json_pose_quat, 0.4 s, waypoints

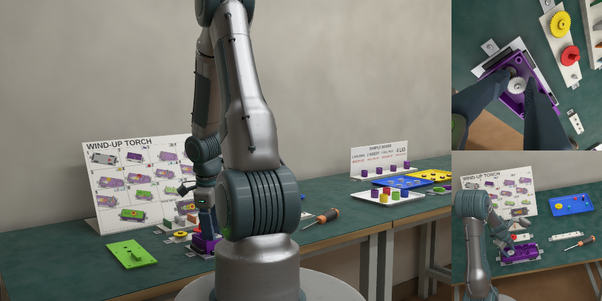R 406 -205 846, 13 -21 -97, 52 -82 24, 32. Base. Camera -517 533 1245, 75 -64 -15, -65 -76 -2
{"arm": {"position": [0.406, -0.205, 0.846], "rotation": [0.118, 0.953, 0.278, 0.033], "gripper": 0.032}, "base": [0.000, 0.000, 0.000]}

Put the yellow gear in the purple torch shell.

{"arm": {"position": [0.406, -0.206, 0.848], "gripper": 0.047}}
